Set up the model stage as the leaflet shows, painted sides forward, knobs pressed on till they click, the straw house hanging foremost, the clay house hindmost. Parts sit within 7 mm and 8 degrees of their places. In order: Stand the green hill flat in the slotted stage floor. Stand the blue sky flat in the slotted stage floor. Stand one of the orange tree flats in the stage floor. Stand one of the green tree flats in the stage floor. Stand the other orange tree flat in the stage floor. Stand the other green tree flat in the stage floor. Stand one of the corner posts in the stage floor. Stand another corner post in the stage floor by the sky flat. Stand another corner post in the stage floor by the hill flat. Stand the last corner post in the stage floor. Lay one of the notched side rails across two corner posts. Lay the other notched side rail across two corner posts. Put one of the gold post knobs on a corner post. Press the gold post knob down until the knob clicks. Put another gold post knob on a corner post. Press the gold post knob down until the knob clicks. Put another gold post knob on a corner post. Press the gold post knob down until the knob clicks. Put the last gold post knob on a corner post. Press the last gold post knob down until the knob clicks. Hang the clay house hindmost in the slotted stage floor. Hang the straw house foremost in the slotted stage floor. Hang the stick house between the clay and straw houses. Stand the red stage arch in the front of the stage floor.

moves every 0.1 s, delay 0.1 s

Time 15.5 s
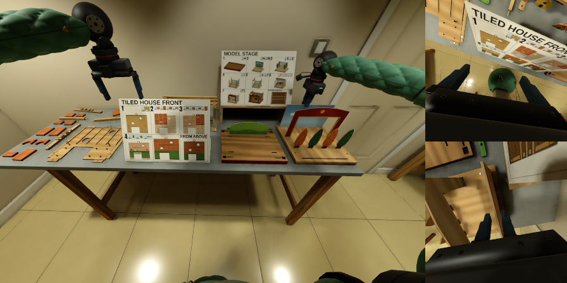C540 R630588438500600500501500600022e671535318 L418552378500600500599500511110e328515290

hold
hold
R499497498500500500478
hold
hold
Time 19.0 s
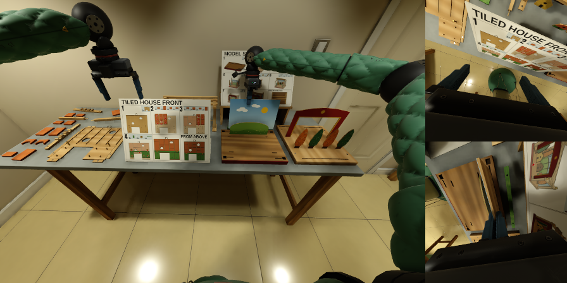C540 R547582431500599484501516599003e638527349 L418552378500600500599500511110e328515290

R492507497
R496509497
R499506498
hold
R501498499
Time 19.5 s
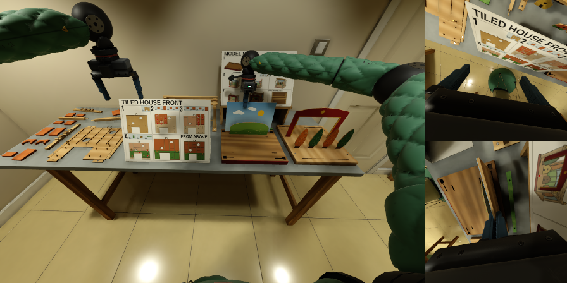C540 R544586430500599483501517599003e636528351 L418552378500600500599500511110e328515290

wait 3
R501499499
R502499499
Re493500505
hold
hold
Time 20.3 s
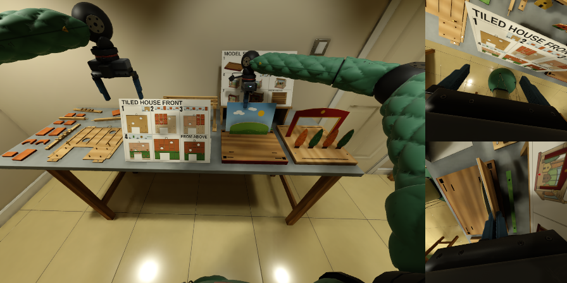C540 R544586430500599483501517599003e636528350 L418552378500600500599500511110e328515290

hold
R500500499
R500501499
R500502499
R501501500
R501501502
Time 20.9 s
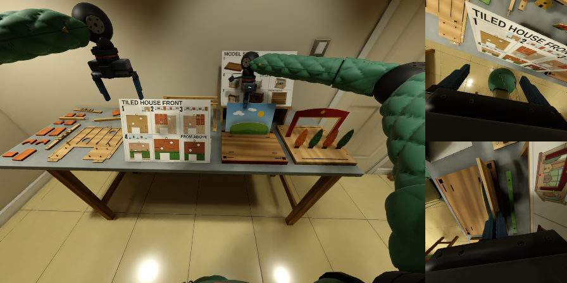C540 R544587430500599483501517599003e636528351 L418552378500600500599500511110e328515290

R501500503
R500500498504500500500
R500499491509500499500
R501498486512500499500
R501498485511500500500
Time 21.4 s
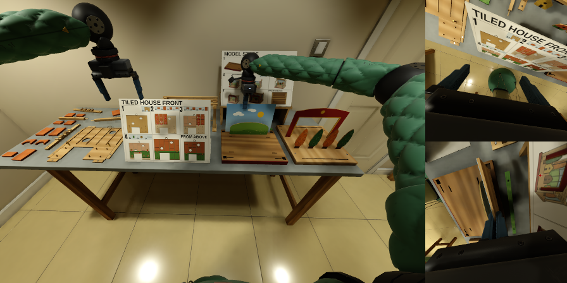C540 R544588429500599487501513599003e637528349 L418552378500600500599500511110e328515290

R501500488508500500500
R500501491505500500500
R500501495
hold
hold
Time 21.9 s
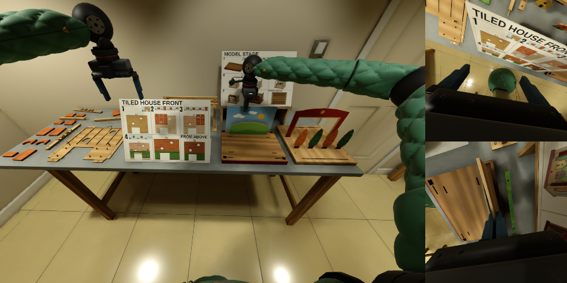C540 R544589424500600500501500600003e643528345 L418552378500600500599500511110e328515290

R500498498
hold
hold
R501502499
R501506499
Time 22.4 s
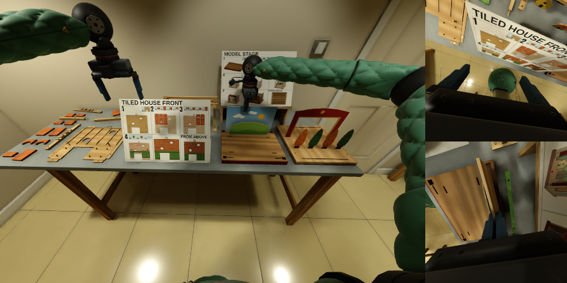C540 R544589424500600500501500600003e643528345 L418552378500600500599500511110e328515290

R501505499
R500501499500500500513
hold
hold
hold
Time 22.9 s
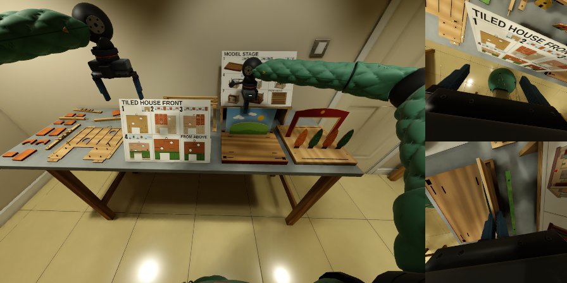C540 R544591424500600500501500600015e643529345 L418552378500600500599500511110e328515290

R501497499
R501487499
R501477499e494492503
R502475498e495491502
R503481496e497495501
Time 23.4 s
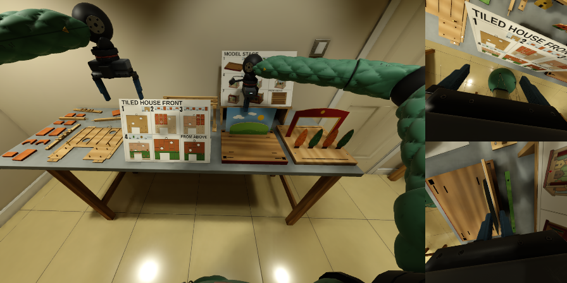C540 R544587424500600500501500600016e643527345 L418552378500600500599500511110e328515290

R507487495e499497500
R512489494500500500505e503498497
R521488489
R531486482
R542484477
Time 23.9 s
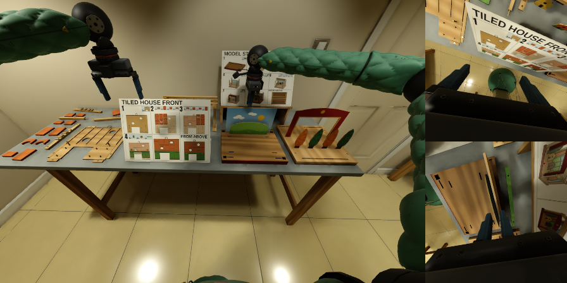C540 R549579422500600500501500600021e647524341 L418552378500600500599500511110e328515290

R548482474
R550484472
R551489472e531505466
R550497473e530508465
R550504473e529512464
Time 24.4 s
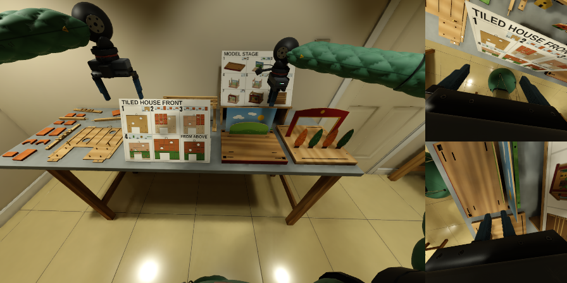C540 R572572410500600501501499600021e665526324 L418552378500600500599500511110e328515290

R549511472e527516464
R548517473e525518464
R546521474e523519464
R544522475e520517465
R540520477e516515469
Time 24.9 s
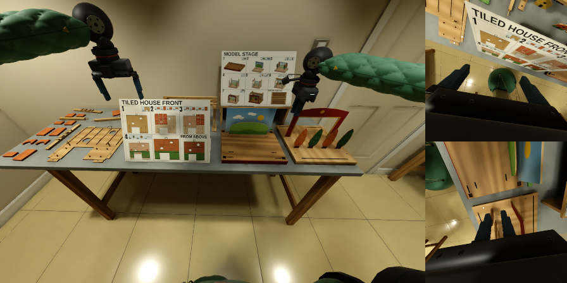C540 R597579397500600500501500600021e681534302 L418552378500600500599500511110e328515291

R533516480e513512473
R519508488
R506502495
hold
hold
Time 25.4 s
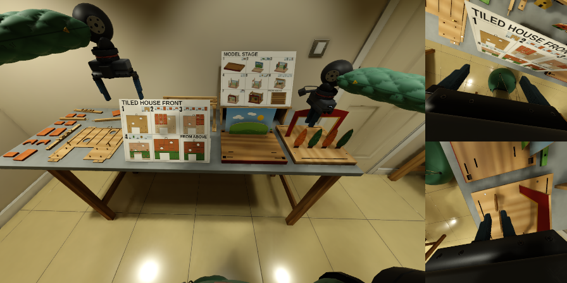C540 R611587390500600500501500600021e688539289 L417552378500600500599500511110e328515291

hold
hold
hold
R498497498
hold
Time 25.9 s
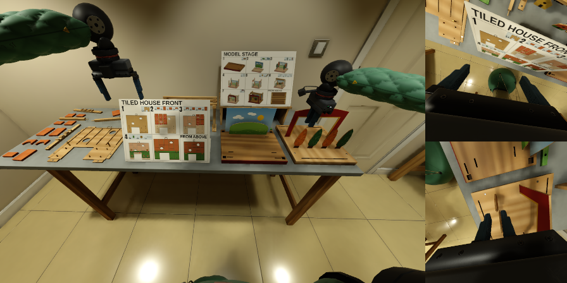C540 R611587390500600500501500600021e688539289 L418552378500600500599500511110e328515291

hold
hold
hold
R499508499
R499518500
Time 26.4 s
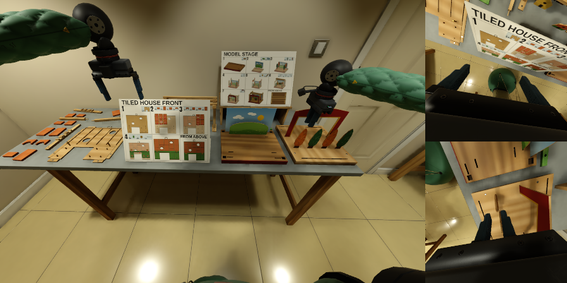C540 R611587390500600500501500600021e688539289 L418552378500600500599500511110e328515291

R500523500
R500523500
R499523499
R499519499
R499511499
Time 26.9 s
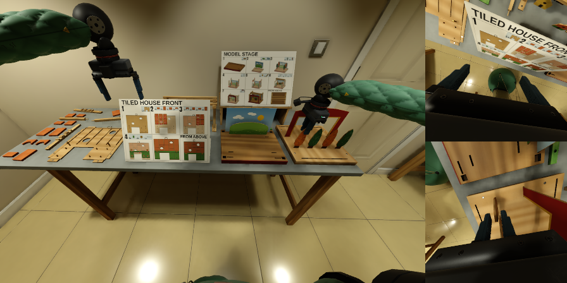C540 R611599390500600500501500600021e688541289 L418552378500600500599500511110e328515291

R499503499
hold
R500498499500500500478
R500498499
hold
hold
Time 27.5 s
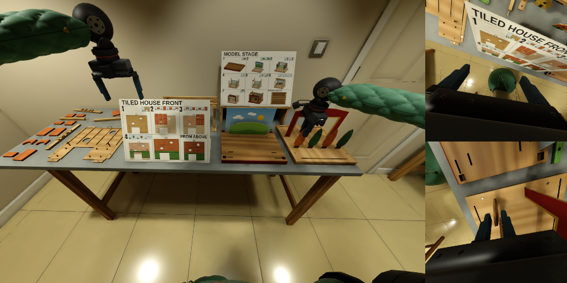C540 R611601390500600500501500600020e688542289 L418552378500600500599500511110e328515291

hold
hold
R499496499
R499488499
R499479499
R497478500
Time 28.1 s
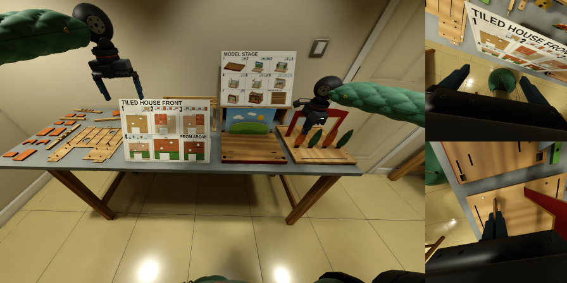C540 R611599390500600500501500600003e688542289 L418552378500600500599500511110e328515291

R495481501
R491488504501500500500e494491513
R486493507502500500500e493492516
R478495511504500499500
R471496515505500499500
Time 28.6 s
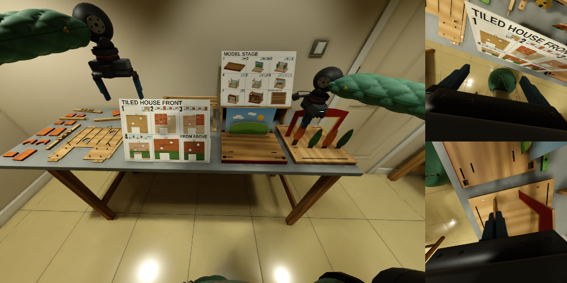C540 R607592393500600502501498600003e687539292 L418552378500600500599500511110e328515291

R467497517506500500500
R466496518506500500500
R466495518506500500500
R467495518505500500500e482491531
R471496515505500500500
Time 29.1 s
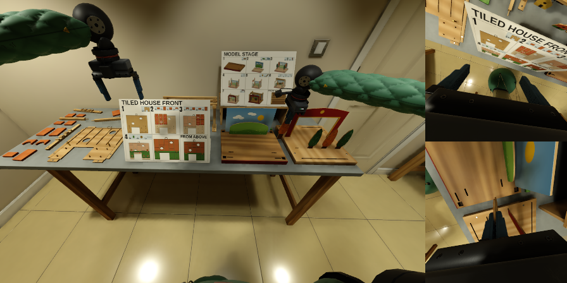C540 R590591402501599511501489599003e680537304 L418552378500600500599500511110e328515291

R475497512504500500500
R482500508503500500500
R488503507502500500500
R493506504
R496508502501500501500
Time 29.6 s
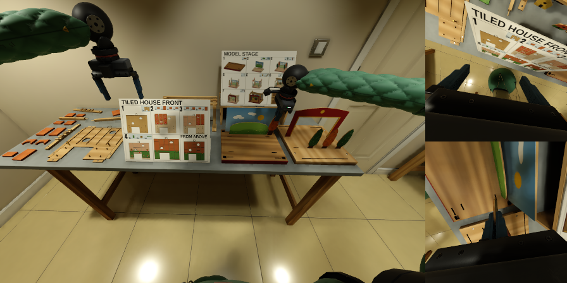C540 R580592407501599516501484599003e675534313 L418552378500600500599500511110e328515291

R498506501
hold
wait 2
R500500499
R500502499
R500503499
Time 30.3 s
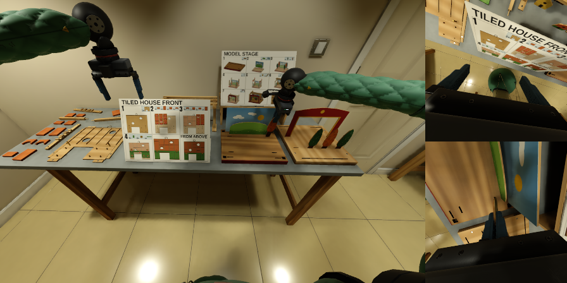C540 R580594408500599517501483599003e674535314 L418552378500600500599500511110e328515291

R499502498
R499501495
R499501494
R500500498495500500500
R500500504491500500500
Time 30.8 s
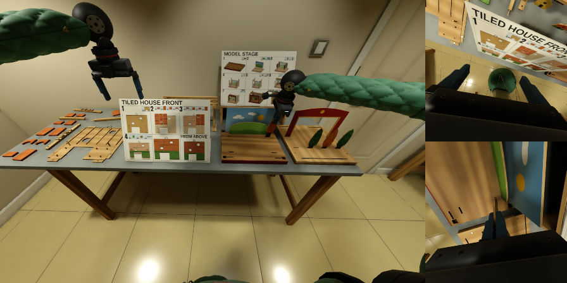C540 R580596407500598518501482598003e675536314 L418552378500600500599500511110e328515291

R500500509488500500500
R499501509489500500500
R499501508492500500500
R499501505495500500500
R500499502
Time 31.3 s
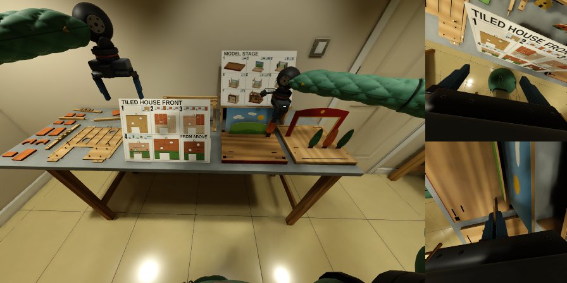C540 R580597411500600502501498600003e670535320 L418552378500600500599500511110e328515290

R500499500
Re495497506
hold
hold
R500502499
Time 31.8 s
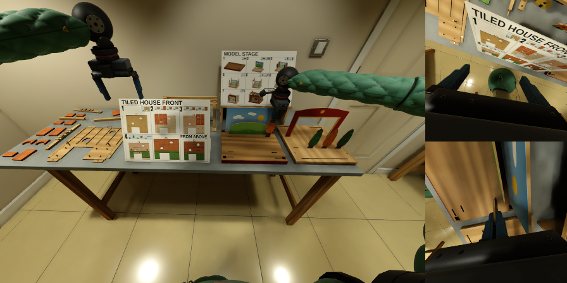C540 R580597412500600500501500600003e669534322 L418552378500600500599500511110e328515290

R500505499
R500505499
R500501499500500500514
hold
hold
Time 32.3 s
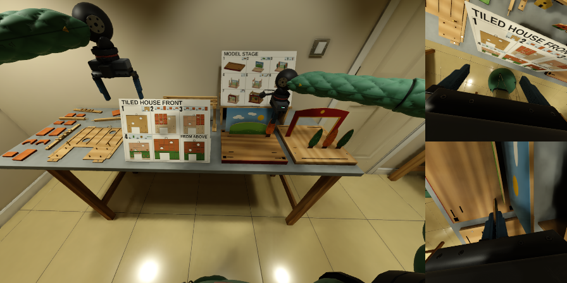C540 R580599412500600500501500600006e669535322 L418552378500600500599500511110e328515290

hold
R499496499
R499485499
R499474499
R500473499
